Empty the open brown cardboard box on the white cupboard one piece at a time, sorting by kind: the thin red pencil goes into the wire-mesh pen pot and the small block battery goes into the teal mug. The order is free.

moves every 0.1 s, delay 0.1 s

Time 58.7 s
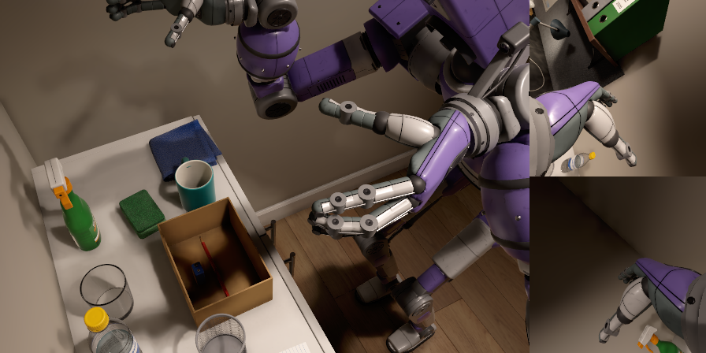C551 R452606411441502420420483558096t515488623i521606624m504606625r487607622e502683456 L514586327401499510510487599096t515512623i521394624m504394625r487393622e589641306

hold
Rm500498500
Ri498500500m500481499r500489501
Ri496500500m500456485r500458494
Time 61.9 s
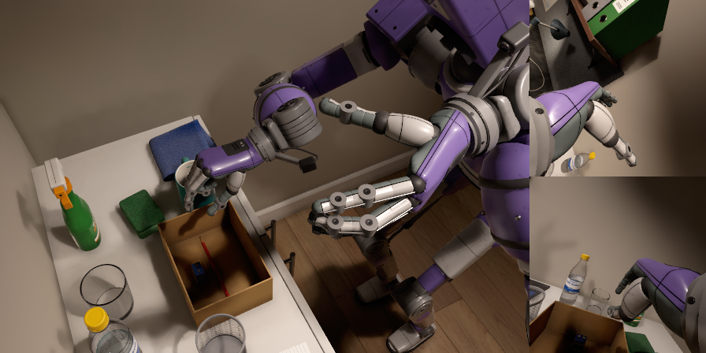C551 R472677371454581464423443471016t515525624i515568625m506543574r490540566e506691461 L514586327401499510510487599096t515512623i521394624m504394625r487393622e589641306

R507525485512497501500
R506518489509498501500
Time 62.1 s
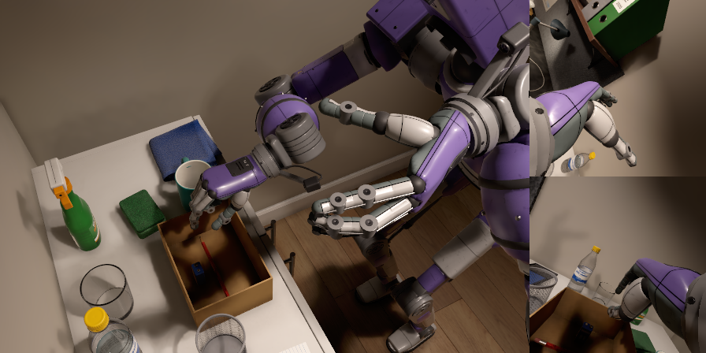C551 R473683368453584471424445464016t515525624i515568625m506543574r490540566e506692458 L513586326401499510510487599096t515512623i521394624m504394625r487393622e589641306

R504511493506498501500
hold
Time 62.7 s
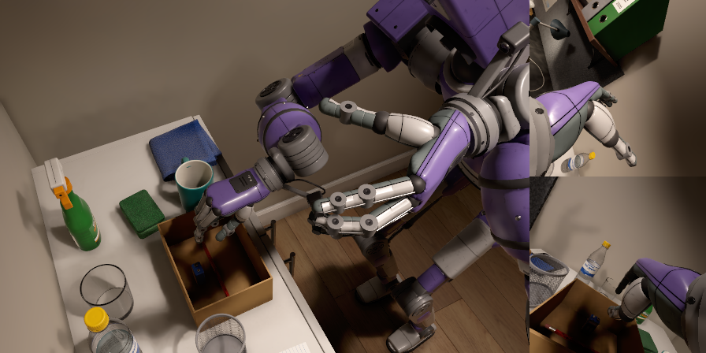C551 R474687366455586476424449460016t515525624i515568625m506543574r490540566e507692456 L514586327401499510510487599096t515512623i521394624m504394625r487393622e589641306

R493519495505502490500e499497491
R493523494505502489500e501499490
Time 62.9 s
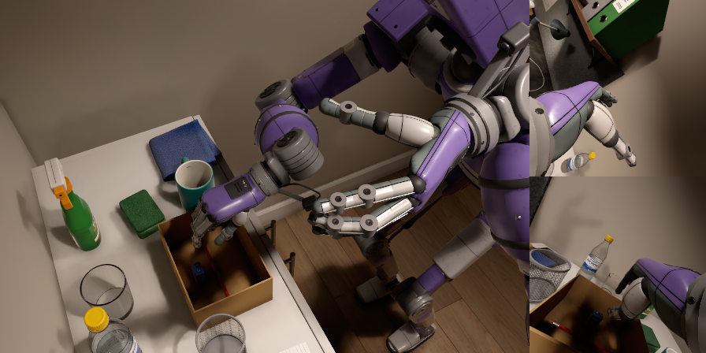C551 R473691365461590480420456459016t515525624i515568625m506543574r490540566e507691454 L514586327401499510510487599096t515512623i521394624m504394625r487393622e589641306

R493524495504502491500
R493522496503501495500
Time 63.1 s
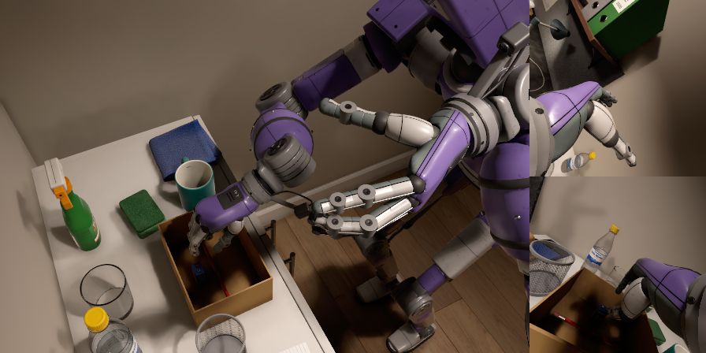C551 R471696364467593484416464459016t515525624i515568625m506543574r490540566e507691452 L514586327401499510510487599096t515512623i521394624m504394625r487393622e589641306

R495518497
R497512498
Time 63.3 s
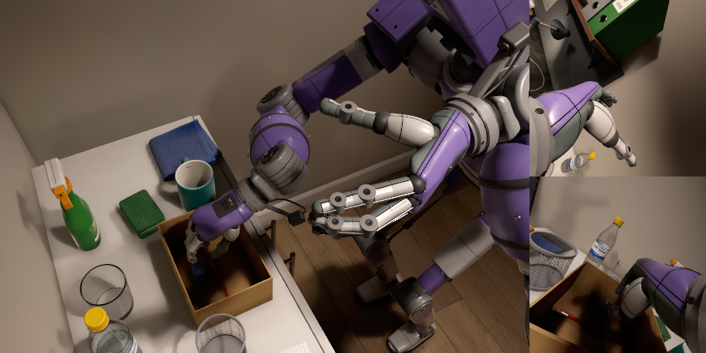C551 R470701364469594485416466459016t515525624i515568625m506543574r490540566e508692452 L513586327401499510510487599096t515512623i521394624m504394625r487393622e589641306

R499505500
hold
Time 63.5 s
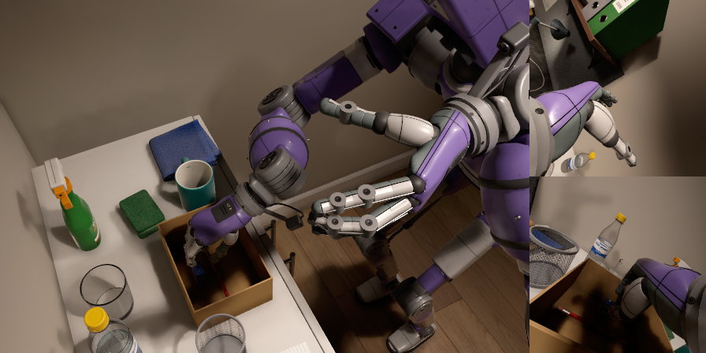C551 R470702363469594485416466459016t515525624i515568625m506543574r490540566e508693452 L514586327401499510510487599096t515512623i521394624m504394625r487393622e589641306

R500500500
hold
R500501500
R498507499
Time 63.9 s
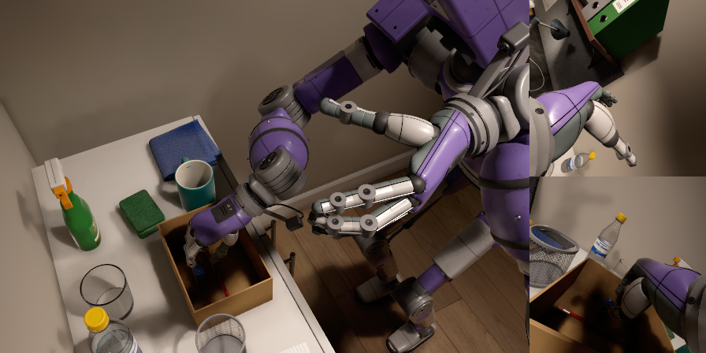C551 R470702363469594485416466459016t515525624i515568625m506543574r490540566e508693452 L514586327401499510510487599096t515512623i521394624m504394625r487393622e589641306

R496514499
R496516498
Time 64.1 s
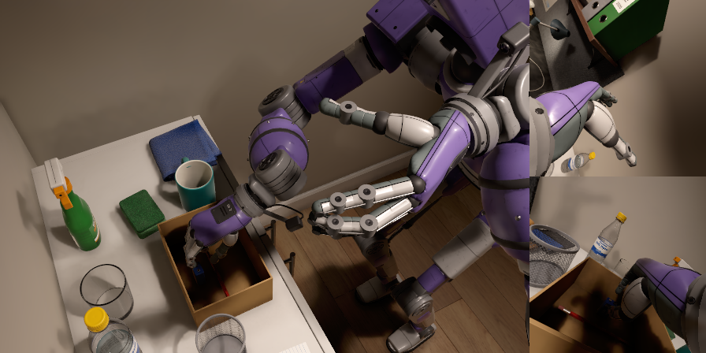C551 R469704363469594485416466459016t515525624i515568625m506543574r490540566e509694452 L514586327401499510510487599096t515512623i521394624m504394625r487393622e589641306

R496514498t500502500i500499500
R498511499t500504500i500497500
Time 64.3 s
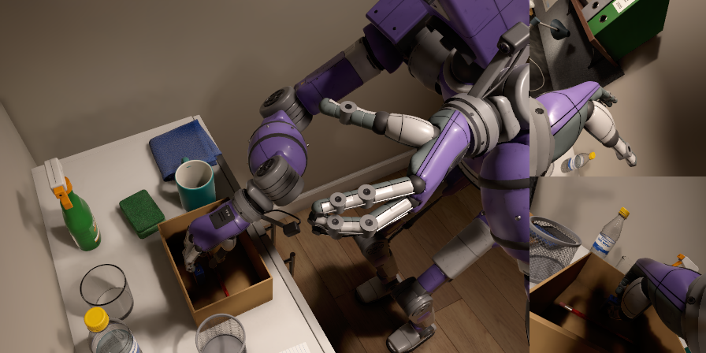C551 R468708363469594485416466459016t515525624i515568625m506543574r490540566e510695452 L513586327401499510510487599096t515512623i521394624m504394625r487393622e589641306

R499508500
R499504500t500504500i500496500
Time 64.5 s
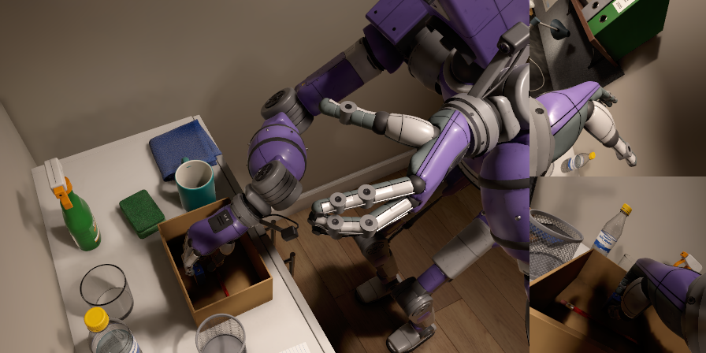C551 R468710363469594485416466459012t515527624i515566625m506543574r490540566e510696453 L514586326401499510510487599096t515512623i521394624m504394625r487393622e589641306

Rt500503500i500496500
Rt500503500i500496500
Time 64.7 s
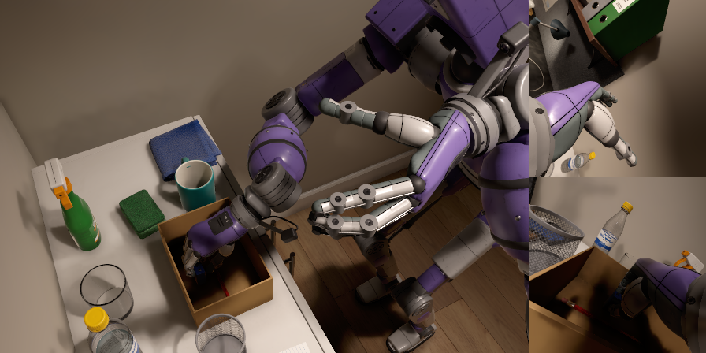C551 R468710363469594485416466459009t515529624i515565625m506543574r490540566e510696453 L514586327401499510510487599096t515512623i521394624m504394625r487393622e589641306

Rt500503500i501496500
Rt500503500i501496500
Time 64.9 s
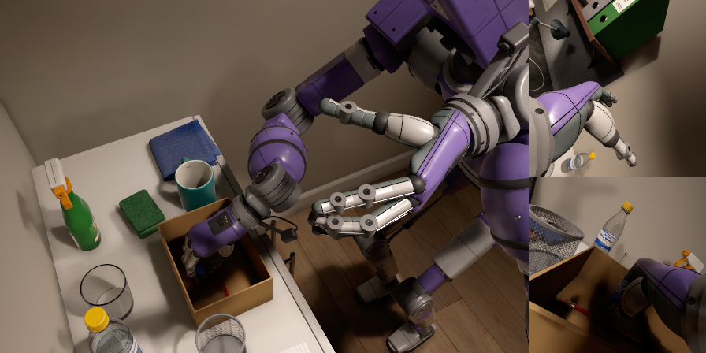C551 R468710363469594485416466459007t515531624i515563625m506543574r490540566e510696453 L514586327401499510510487599096t515512623i521394624m504394625r487393622e589641306

Rt499500500i500499500
Rt500504498i500495498m500500499r500500499
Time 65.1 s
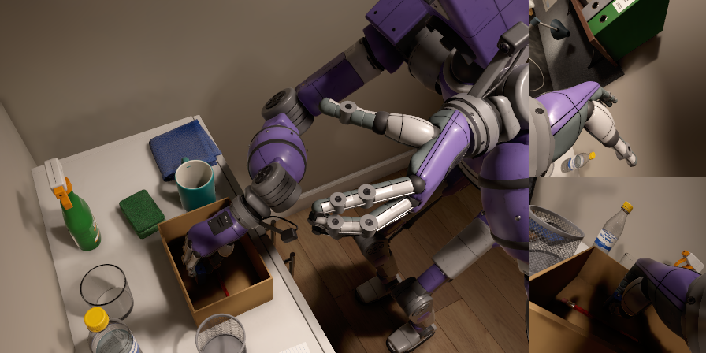C551 R468710363469594485416465459006t515531624i516562626m506543574r490540566e510696453 L514586327401499510510487599096t515512623i521394624m504394625r487393622e589641306

Rt501509497i501491497m500500497r500500497
R500499500t501511497i501490497
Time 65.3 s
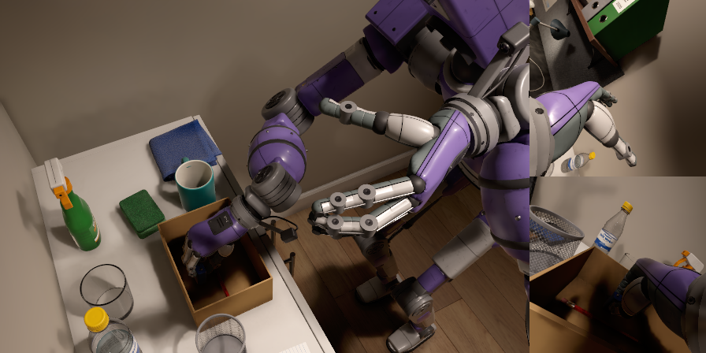C551 R468710363469594485416465459006t515531624i516561625m506543573r490540566e510696453 L514586327401499510510487599096t515512623i521394624m504394625r487393622e589641306

R501489501m500500497r500500497e495493499
R503476501m500500497r500500497
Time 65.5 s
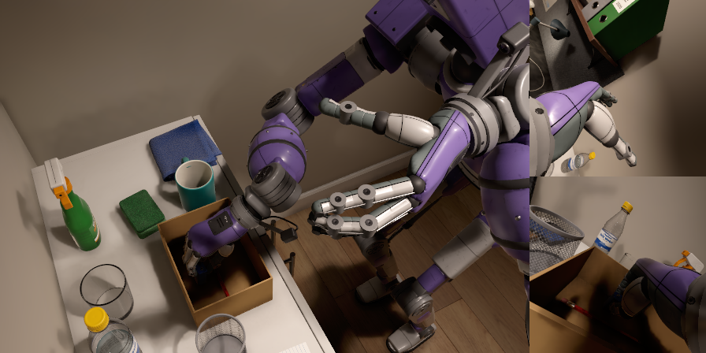C551 R468710363469594485416466459005t515532624i516560625m506543571r490540563e510695453 L513586327401499510510487599096t515512623i521394624m504394625r487393622e589641306

R503463502500500499500m500500497
R504454502500500498500t501510497m500500497r500500497
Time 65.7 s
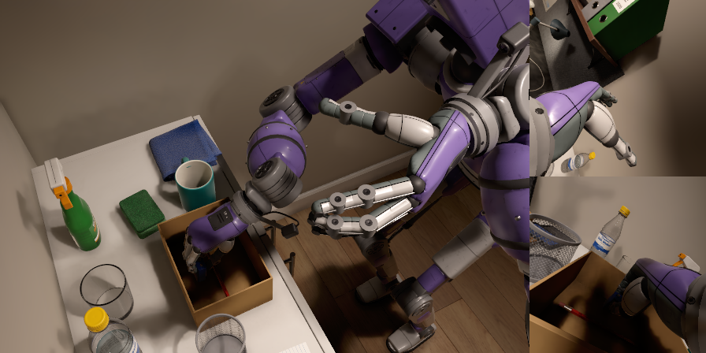C551 R469704363469594485416466459005t515532624i516560625m506544569r490540562e508692452 L513586327401499510510487599096t515512623i521394624m504394625r487393622e589641306

R502448505501500498500
R500450511502500497500m500500497r500501497e486472494
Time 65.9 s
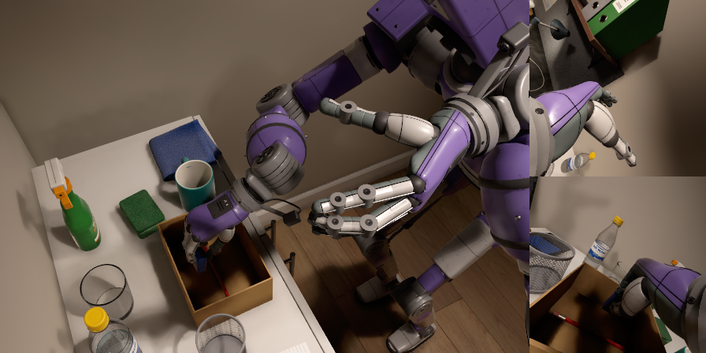C551 R469693364470594485415467459005t515532624i516560625m506544568r490540560e506687449 L513586327401499510510487599096t515512623i521394624m504394625r487393622e589641306

R495462527503500495500
R491478543503500494500m500500497r500501498
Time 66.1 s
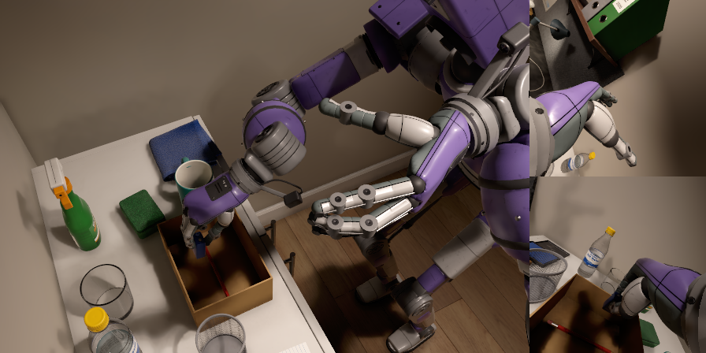C551 R469683367473595486414470458005t515532624i516560625m506544566r490541558e502682451 L514586326401499510510487599096t515512623i521394624m504394625r487393622e589641306

R489492551503500495500
R488499554503500495500m500501498r500501498
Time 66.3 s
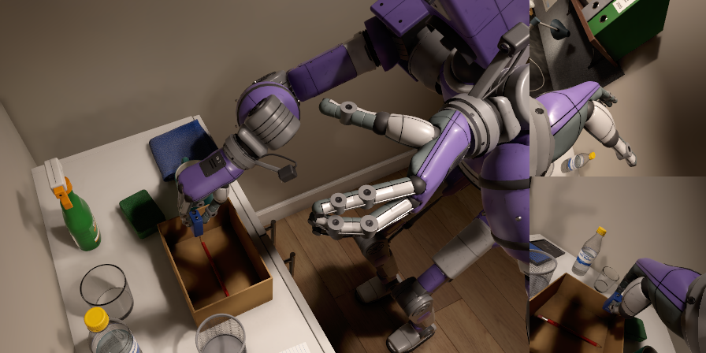C551 R467679377477597488413474457005t515532624i516560625m506544565r490542557e501682458 L514586327401499510510487599096t515512623i521394624m504394625r487393622e589641306

R488501553502500495500
R489502551502500495500e501499543
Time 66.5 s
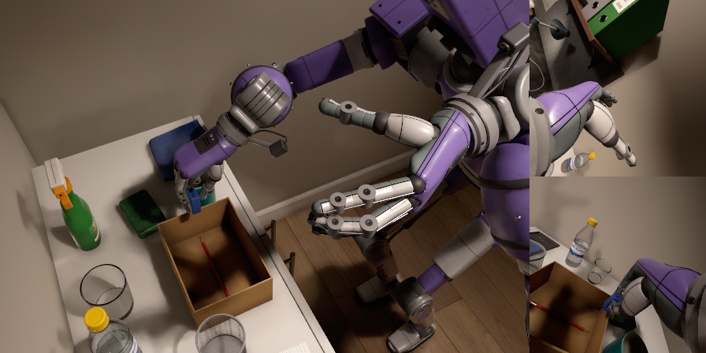C551 R465680389480598490412478457005t515532624i516560625m506544564r490542556e501683467 L514586326401499510510487599096t515512623i521394624m504394625r487393622e589641306

R491502545503500496500
R492501538502500496500
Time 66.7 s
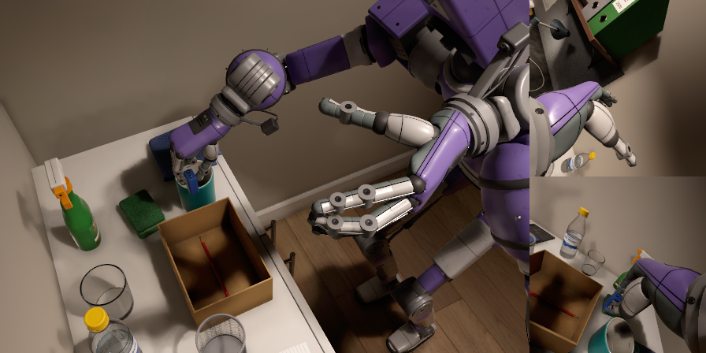C551 R462680400484598492412482457005t515532624i516560625m506545563r490542556e501682476 L514586327401499510510487599096t515512623i521394624m504394625r487393622e589641306

R494501528502500497500
R495500519501501498500
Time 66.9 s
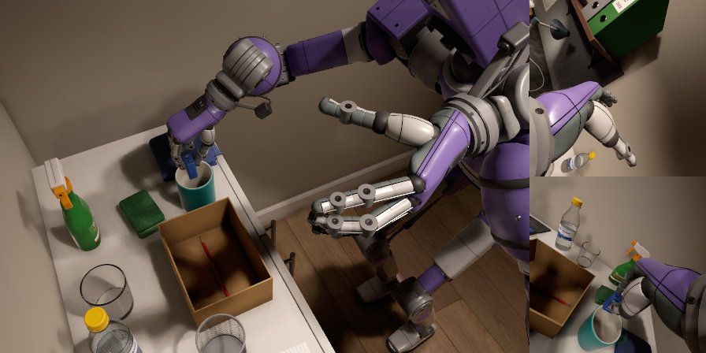C551 R461680407486599493411484456005t515532624i516560625m506545563r490542556e502682481 L514586327401499510510487599096t515512623i521394624m504394625r487393622e589641306

R497500510501501499500
hold
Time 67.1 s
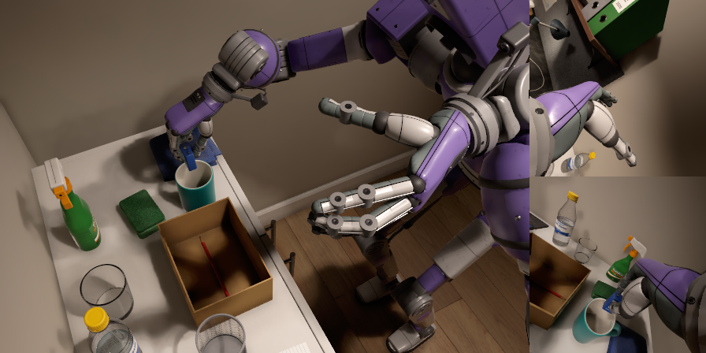C551 R460680411487599493411486457005t515532624i516560625m506545563r490542556e503682483 L513586327401499510510487599096t515512623i521394624m504394625r487393622e589641306

hold
hold
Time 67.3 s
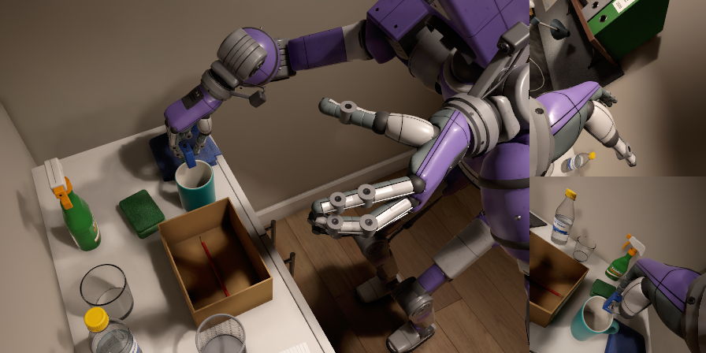C551 R460680411487599494411486457005t515532624i516560625m506545563r490542556e503681483 L513586327401499510510487599096t515512623i521394624m504394625r487393622e589641306

R500511500
R501522500
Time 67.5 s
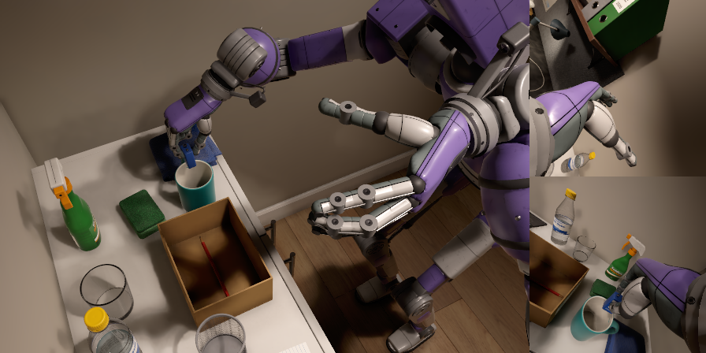C551 R460682411487599494411486457005t515532624i516560625m506545563r490542556e503682483 L514586327401499510510487599096t515512623i521394624m504394625r487393622e589641306

R500528500
R500530499
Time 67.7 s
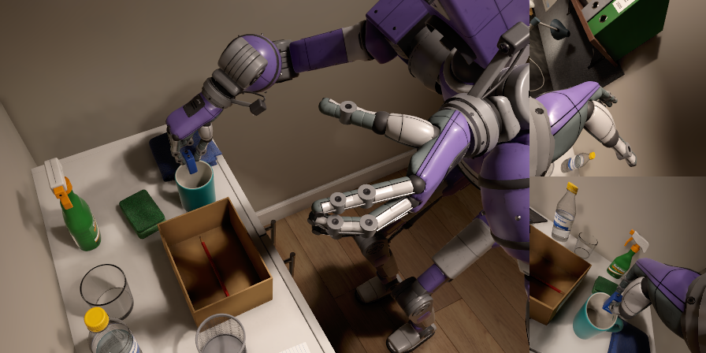C551 R460688411487599494411486457005t515532624i516560625m506545563r490542556e505685485 L514586327401499510510487599096t515512623i521394624m504394625r487393622e589641306

R500528499
R501524500
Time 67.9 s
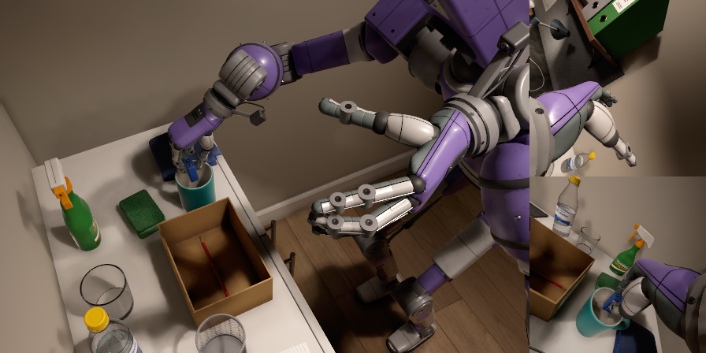C551 R460694411487599494411486457005t515532624i516560625m506545563r490542556e507688487 L514586327401499510510487599096t515512623i521394624m504394625r487393622e589641306

R500516500
R500510500t501508498i501493498r500501500
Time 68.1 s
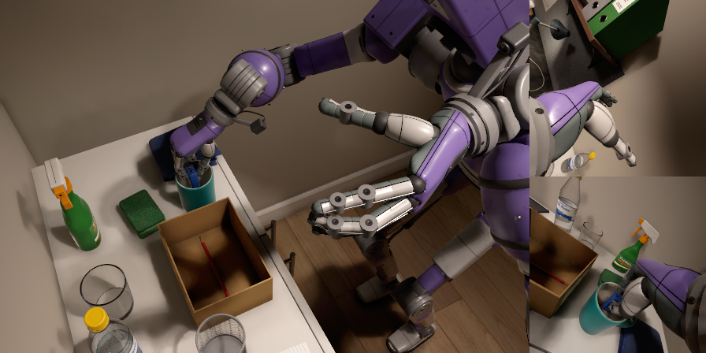C551 R460698411487599494411486457005t515532624i516560625m506545563r490542556e509690488 L514586327401499510510487599096t515512623i521394624m504394625r487393622e589641306

R500505500t500503499i500498499r500501500
R500503500t500499500i500501500r500499500
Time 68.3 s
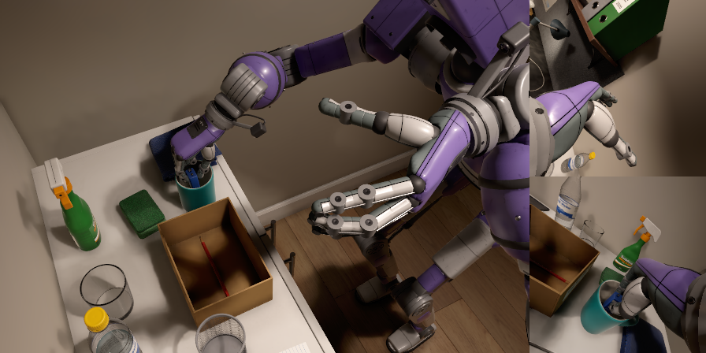C551 R460700411487599494411486457006t515532624i515561625m506545563r490543556e509691488 L514586327401499510510487599096t515512623i521394624m504394625r487393622e589641306

R500501500t500499500i500501500r500499500
Rt500499500i500501500
